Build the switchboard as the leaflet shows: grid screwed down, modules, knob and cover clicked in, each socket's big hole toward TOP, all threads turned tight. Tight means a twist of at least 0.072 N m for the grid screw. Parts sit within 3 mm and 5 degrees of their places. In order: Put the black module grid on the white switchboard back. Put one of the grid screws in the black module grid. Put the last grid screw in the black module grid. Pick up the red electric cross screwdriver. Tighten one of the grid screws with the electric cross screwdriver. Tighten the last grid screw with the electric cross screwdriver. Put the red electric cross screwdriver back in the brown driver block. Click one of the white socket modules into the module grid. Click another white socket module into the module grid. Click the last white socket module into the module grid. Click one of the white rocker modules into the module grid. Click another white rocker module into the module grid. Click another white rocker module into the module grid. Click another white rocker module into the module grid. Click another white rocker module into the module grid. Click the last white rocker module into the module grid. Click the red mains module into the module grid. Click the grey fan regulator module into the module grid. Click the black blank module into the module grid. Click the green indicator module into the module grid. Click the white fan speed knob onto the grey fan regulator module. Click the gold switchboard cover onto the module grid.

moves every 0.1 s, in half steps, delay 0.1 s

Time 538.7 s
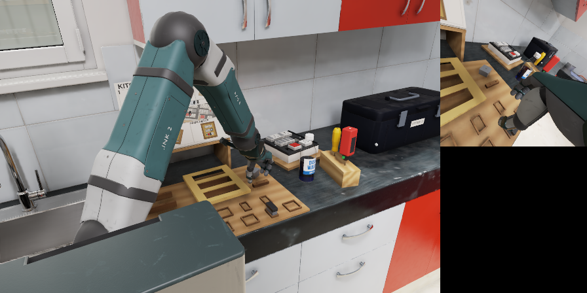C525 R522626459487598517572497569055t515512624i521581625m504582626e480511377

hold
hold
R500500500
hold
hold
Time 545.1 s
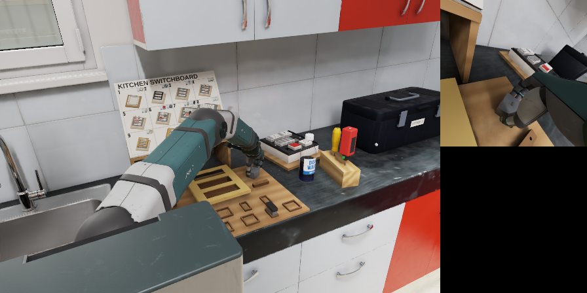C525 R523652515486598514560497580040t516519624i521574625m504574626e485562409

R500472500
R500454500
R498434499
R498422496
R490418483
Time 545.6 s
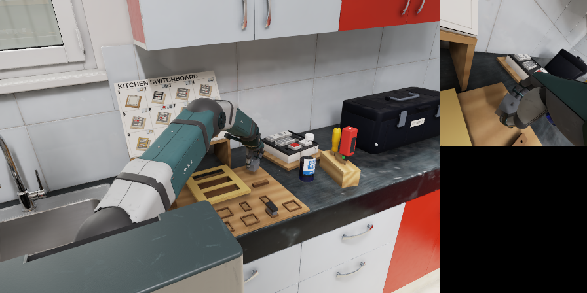C525 R523641514486598514560496580040t516518624i521573625m504573625e485556408

R480416465
R471414447
R463416437
R461420433497498501500
R461422433
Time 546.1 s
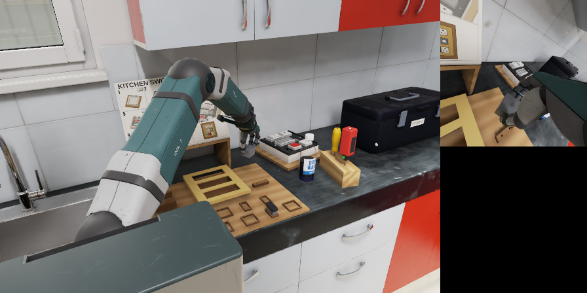C525 R516619503486598515559496580040t516518624i521573625m504573625e480532398

R461420433497498501500
R462418431
R462420431500498500500
R461420433
R461422433497498501500
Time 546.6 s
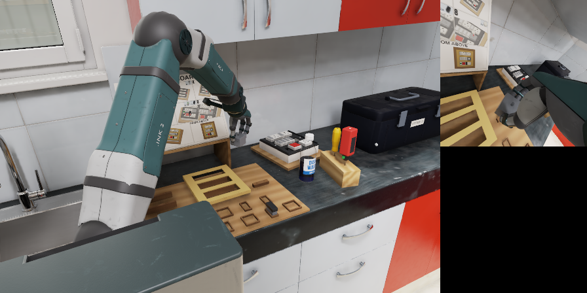C525 R507599485486598515558496581040t516518624i521573625m504573625e472510380

R461424436497496501500
R467434444
R475448459
R485468476
hold
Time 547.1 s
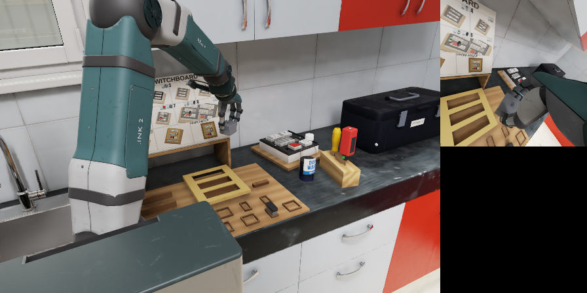C525 R499582470486598514557496582040t516518624i521573625m504573625e464499362

R498498499
hold
hold
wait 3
B500500501
B500500506
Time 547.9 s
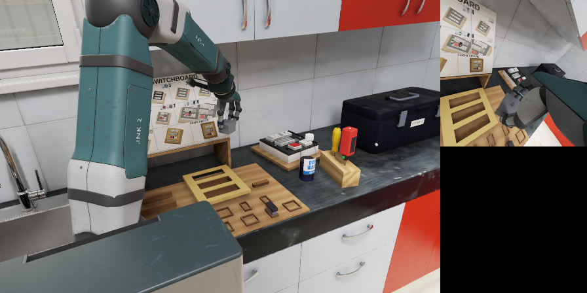C525 R498581470486598514557497582040t516518624i521573625m504573625e464498360

B499500513
B498500521
R498498499 B498500528
B498500535
B497500541
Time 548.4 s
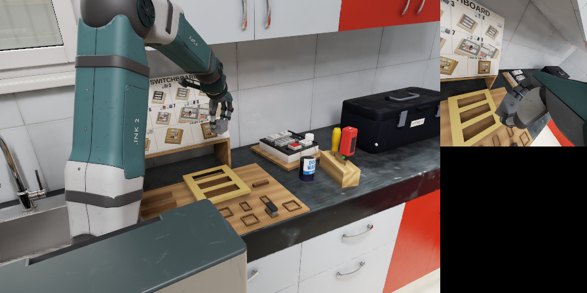C525 R490581471485598513552497585040t516518624i521573625m504573625e461498360

R499500502 B497500548
B496500554
B496500559
R499500499 B496500563
B496500569
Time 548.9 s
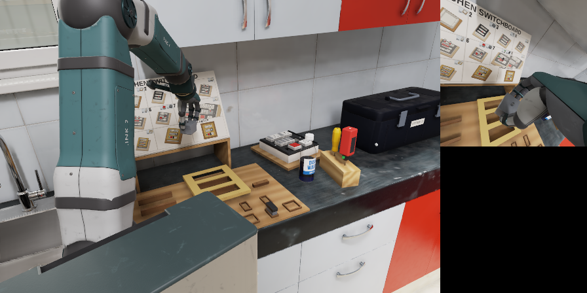C525 R463581473483598510536497593040t516518624i521573625m504573625e455498358

B495500573
B494500577
B494500580
B494500583
B494500585
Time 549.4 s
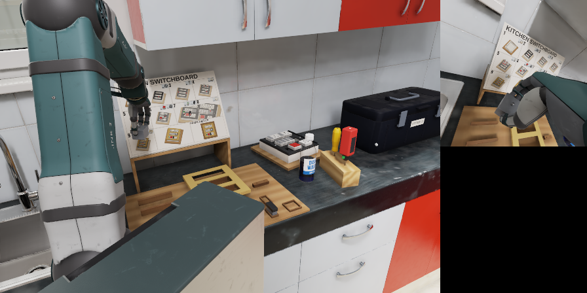C525 R423581466481598505509497599040t516518624i521573625m504573625e446498353

B494499587
B494499588
R498500499 B494499588
B494499588
B494499587
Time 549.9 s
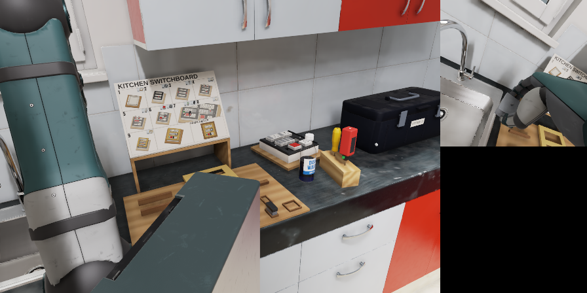C525 R380581444480598499478497597040t516518624i521573625m504573625e437498344

B494499585
B495499583
B495499580
B495499577
R500498500 B495499573
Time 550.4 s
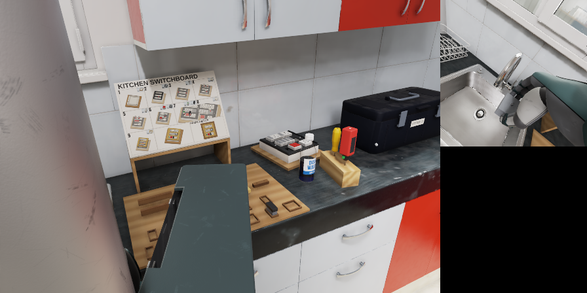C525 R347581412481598493449497586040t516518624i521573625m504573625e432498334

R502498500t502514498i500493499 B495499568
B495500563
B496500558
R500500500 B497500553
B497500547
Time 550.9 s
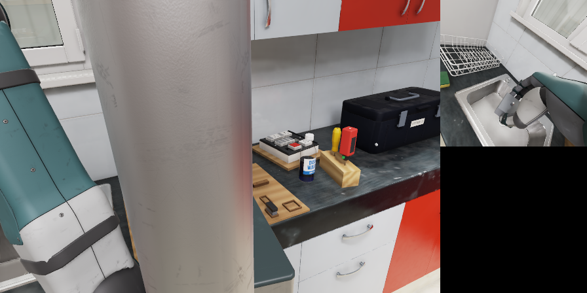C525 R329581380484598489430497571040t517518624i521573625m504573625e430498325

B497500541
B498500534
R499500502 B498500528
R499500502 B499500521
B499500513
